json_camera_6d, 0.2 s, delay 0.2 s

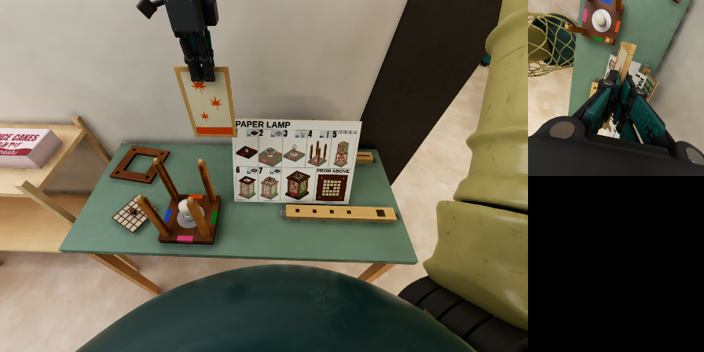R -133 -228 511, 1 62 78, 4 -78 62, 4. Base. Head -15 52. Camera 745, 0 -62 -78
{"arm": {"position": [-0.133, -0.228, 0.511], "rotation": [-0.999, -0.019, 0.032, 0.035, -0.781, 0.623], "gripper": 0.004}, "base": [0.000, 0.000, 0.000], "head": [-0.257, 0.901]}

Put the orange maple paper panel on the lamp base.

{"arm": {"position": [-0.226, -0.196, 0.499], "rotation": [-0.999, -0.025, 0.026, 0.035, -0.782, 0.623], "gripper": 0.000}, "base": [0.000, 0.000, 0.000], "head": [-0.257, 0.901]}
